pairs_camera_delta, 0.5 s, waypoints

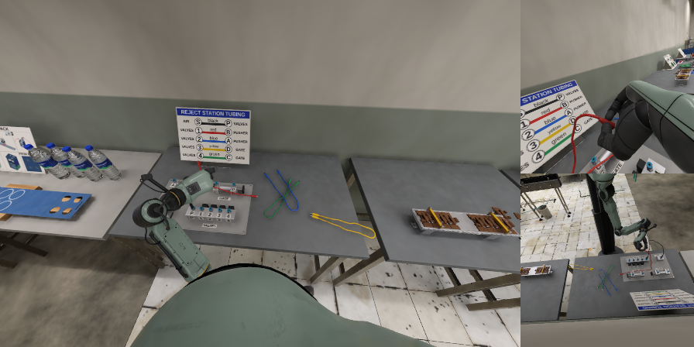R -233 3 715, -12 -19 97, 92 -40 4, 0, tips 23 42 129, 25 66 131, 8 55 75, -14 52 67. Base. Head -15 48. Camera 799, 0 -67 -74

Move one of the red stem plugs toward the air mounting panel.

position x=+67 y=-51 z=-65 rotation rx=-13.6 ry=+7.4 rz=-16.1 thumb thumb_x=+4 thumb_y=+24 thumb_z=-13 index index_x=+5 index_y=-22 index_z=-17 middle middle_x=+0 middle_y=+0 middle_z=+0 ring ring_x=+0 ring_y=+1 ring_z=+0 | base forward=+0 left=+0 turn_left=+0.0
